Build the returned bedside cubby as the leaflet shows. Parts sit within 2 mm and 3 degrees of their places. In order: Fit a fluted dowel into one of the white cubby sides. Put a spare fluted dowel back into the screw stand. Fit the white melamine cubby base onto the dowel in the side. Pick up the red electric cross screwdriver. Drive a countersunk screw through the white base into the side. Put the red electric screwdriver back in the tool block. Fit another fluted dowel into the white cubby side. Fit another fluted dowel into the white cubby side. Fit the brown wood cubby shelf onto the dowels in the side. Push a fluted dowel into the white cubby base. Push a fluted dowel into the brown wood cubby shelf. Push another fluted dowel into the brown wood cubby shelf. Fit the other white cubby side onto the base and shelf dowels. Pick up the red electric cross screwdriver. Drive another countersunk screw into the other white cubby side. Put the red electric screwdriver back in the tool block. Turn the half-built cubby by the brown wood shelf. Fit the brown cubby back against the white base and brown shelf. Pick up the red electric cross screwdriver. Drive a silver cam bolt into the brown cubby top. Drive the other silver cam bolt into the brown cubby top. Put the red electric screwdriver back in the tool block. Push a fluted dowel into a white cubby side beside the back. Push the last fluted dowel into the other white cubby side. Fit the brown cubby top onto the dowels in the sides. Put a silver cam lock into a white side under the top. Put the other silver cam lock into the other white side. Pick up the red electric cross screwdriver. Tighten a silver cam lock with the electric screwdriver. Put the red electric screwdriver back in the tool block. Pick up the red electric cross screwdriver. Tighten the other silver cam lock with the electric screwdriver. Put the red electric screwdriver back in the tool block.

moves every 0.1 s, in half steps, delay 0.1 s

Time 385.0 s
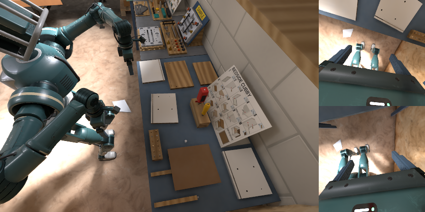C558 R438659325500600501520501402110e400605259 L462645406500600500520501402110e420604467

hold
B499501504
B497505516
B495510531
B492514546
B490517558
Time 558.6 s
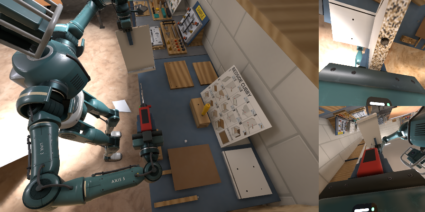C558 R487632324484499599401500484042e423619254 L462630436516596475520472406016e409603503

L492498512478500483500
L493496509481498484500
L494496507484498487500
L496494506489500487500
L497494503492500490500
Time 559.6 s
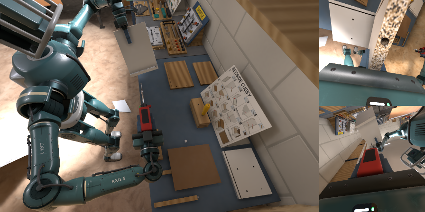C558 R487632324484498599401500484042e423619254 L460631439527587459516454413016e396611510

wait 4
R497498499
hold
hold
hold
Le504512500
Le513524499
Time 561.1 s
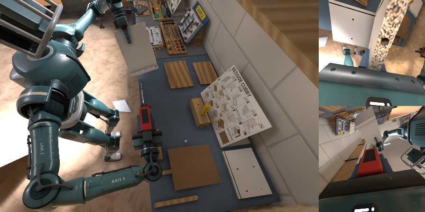C558 R487632323484499599401500484042e423619254 L460631439527587459516454413016e402621509

Le535546486
Le540554482
Le546562480
Le549566476
Re499500498 L498494501500502496500e565586468
Le616652424
Le605642417
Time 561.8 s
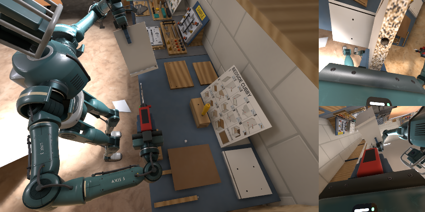C558 R487632323485499599401500485042e423619254 L460630438527588461514456411016e412632504

Le560592440
hold
L497494499499500496500
hold
hold
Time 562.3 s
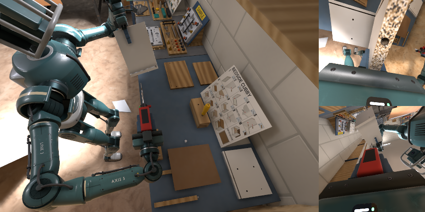C558 R487632323484499599401500484042e423619254 L460631439527587458515453413016e420644497

L500494500499500496500e495496504
L498494501496500495500e488494509
L500494504493502494500e479496517
L500494506493504492500e477498518
L504494509487506490500e466502522
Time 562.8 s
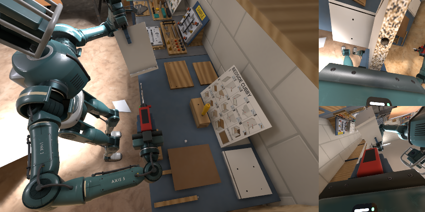C558 R487632323484499599401500484042e423619254 L461631439528585455513450414016e416644499

L506494510482508488500e459512523
L508494514479508485500
L509496516476510484500
L509494516472512483500
L507494517472512483500
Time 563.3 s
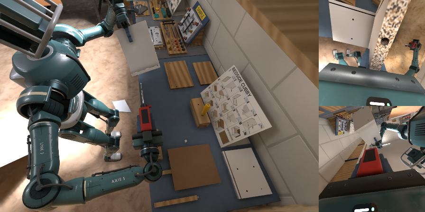C558 R487632323484499599401500484042e423619254 L463631442531572438500434424016e406651503

L509494516472512483500
L509494518470512484500
L511494517468512485500
L511494517468512485500
L511494517469512487500
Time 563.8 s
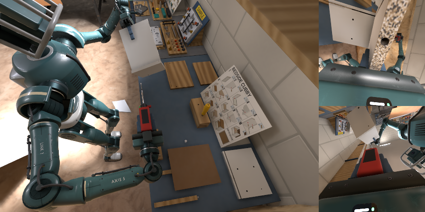C558 R487632323484499599401500484042e423619254 L466631447529546416482417447016e400661500

L514492518467512487500
L514494518465512488500
L514494518465512488500
L511494517466512490500
L511492517468510489500
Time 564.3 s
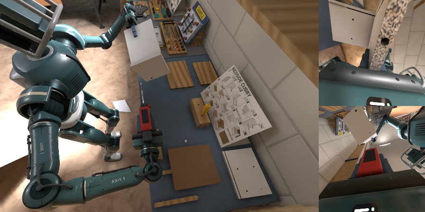C558 R487632323484499599401500484042e423619254 L469631452522522405471408472016e403669494

L510492513470508490500
L509492512475508491500
L506492509480506493500
L502492506485502495500
L501494502487502494500
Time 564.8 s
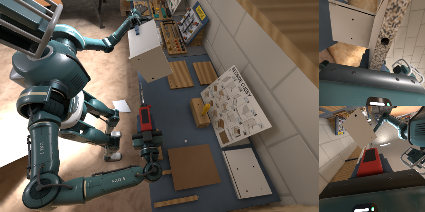C558 R487632323484499599401500484042e423619254 L472630456516504401466406491016e405672490

L500494500487502494500
hold
L497494499490500496500
hold
L497492499490500496500
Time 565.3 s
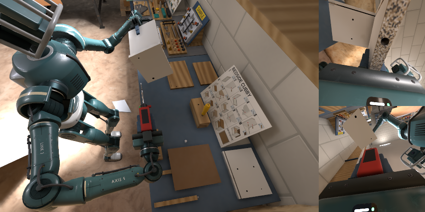C558 R487632323484499599401500484042e423619254 L472631456515501401465407494016e406673489

hold
R498498501
R498498505
R498498516
R499500535
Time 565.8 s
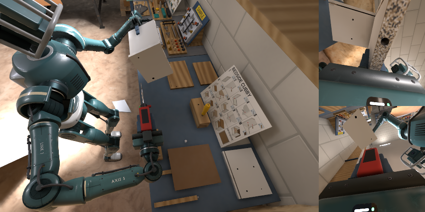C558 R487632325484498599401500484042e423619254 L472630456515500401465407495016e405673489

R498500555
R495500569
R492498576
R489498575502500499500
R488498574
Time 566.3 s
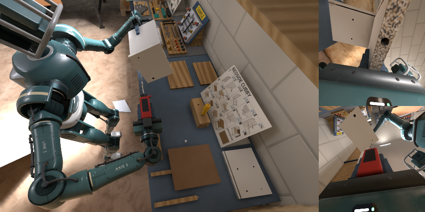C558 R486632341484498599401500484042e428618256 L472630456515500401465407495016e406673489

R490498566 L500494500490500497500
R489498560
R492498544
R494498528
R496498512e509492507
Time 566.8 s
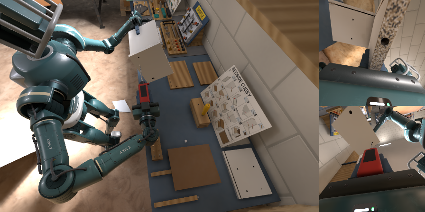C558 R483632357484498599401500484042e432617259 L472631456515499401465406495016e406673489

R498496505
hold
hold
hold
R497496503
R495494509
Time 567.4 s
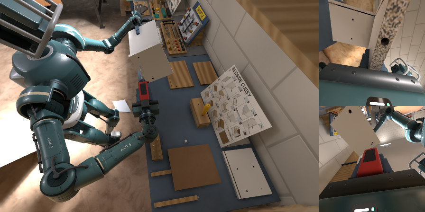C558 R483632358484498599401500484042e433616260 L472631456515500401465406495016e405673489

R493488520
R491484527
R491488527
R494494524500500500500
R495496515
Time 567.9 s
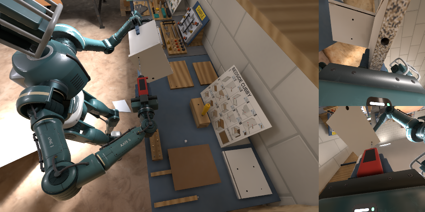C558 R482630364484498599401500484042e435615261 L472631456515500401465406495016e405673489

R496496506
R498498501
hold
hold
hold
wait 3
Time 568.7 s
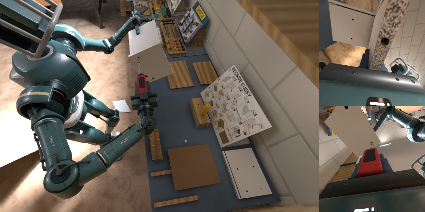C558 R481630366484498599401500484042e435615262 L472631456515500401465406495016e405673489

R500500500
hold
hold
R497498499
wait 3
R497498499
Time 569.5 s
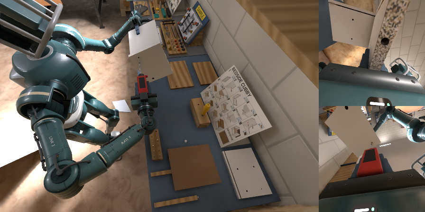C558 R481630366484498599401500484042e435615262 L472631456515500401465406495016e405673489

hold
R496498500
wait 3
R500498500
hold
R500498500
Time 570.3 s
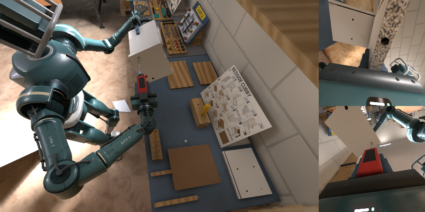C558 R481630366484498599401500484042e435615262 L472631456515500401465406495016e405673489

hold
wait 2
R499498503
R498498505
R499498507
R497498508
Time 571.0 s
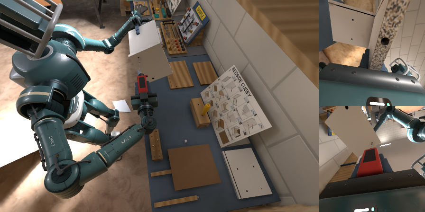C558 R481630367484498599401500484042e436615262 L472631456515500401465406495016e405673489

hold
R497498503
R498498501
hold
hold
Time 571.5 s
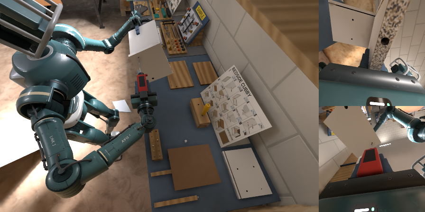C558 R481630367484498599401500484042e436615262 L472631456515500401465406495016e405673489

R498498501
R498498505
R498498512
R497498514
R495498515
R494498513
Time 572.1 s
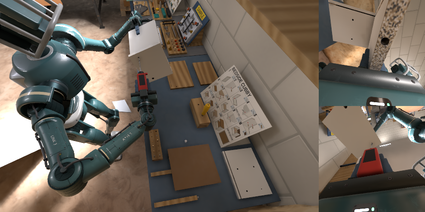C558 R481630370484498599401500484042e438615263 L472631456515500401465406495016e405673489

R497498510
hold
R498496505
R497496503
hold
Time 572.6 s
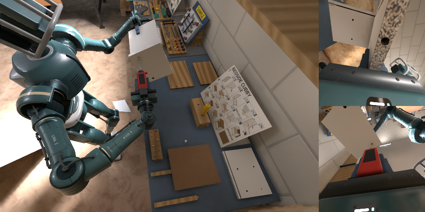C558 R481630372484498599401500484042e438615264 L472630456515499401465406495016e405673489

hold
R498498505 L498494494
R497498508
R496496512 L498494490
R494496517e507490508 L499494487
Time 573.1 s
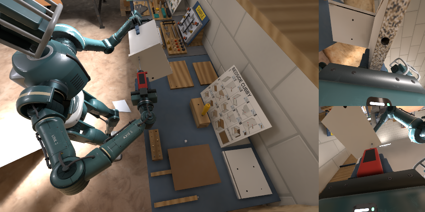C558 R481630372484498599401500484042e439615264 L472630457516500401466406495016e405673489

R494496522500500500500 L500494483
R491496525 L501494480491502495500
R491496527 L501494476
R490498528
R490498528
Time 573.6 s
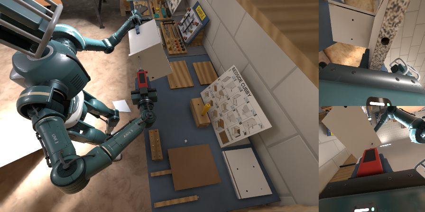C558 R481630373484498599401500484042e439614265 L472630457516500401466406494016e405672490

R490496528
hold
hold
hold
R491496525
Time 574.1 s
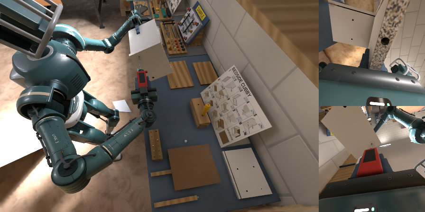C558 R481630373484499599401500484042e440614265 L472630457516500401466406494016e405672490

hold
R491496527
hold
hold
R491498525
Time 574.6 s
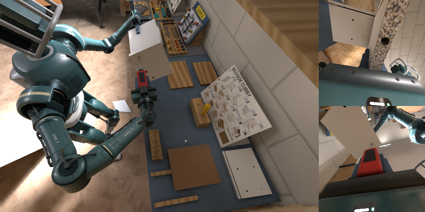C558 R481630374484499599401501484042e440614265 L472630457516500401466406494016e405672490

hold
hold
R491496525
hold
hold
